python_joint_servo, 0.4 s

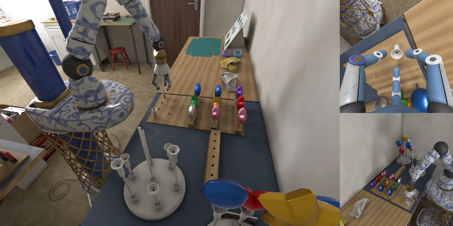R joints -58 31 -11 122 12 28 7, 317 286 80, 0 0 -100, 86 50 0, 46, tips 0 -31 147, 27 16 146, -27 15 147. Torso joints 574. Base. Camera 601 -533 600, -23 73 -64, 97 24 -7
arm.servo_j([-1.010, 0.537, -0.199, 2.126, 0.211, 0.496, 0.125])
arm.gripper.move(0.046)
arm.move_thumb(0.000, -0.031, 0.147)
arm.move_index(0.027, 0.016, 0.146)
arm.move_middle(-0.027, 0.015, 0.147)
torso.move(0.574)
base.move(0.000, 0.000, 0.000)

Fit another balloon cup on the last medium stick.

arm.servo_j([-1.006, 0.541, -0.193, 2.125, 0.217, 0.487, 0.121])
arm.move_index(0.027, 0.015, 0.147)
arm.move_middle(-0.026, 0.015, 0.146)
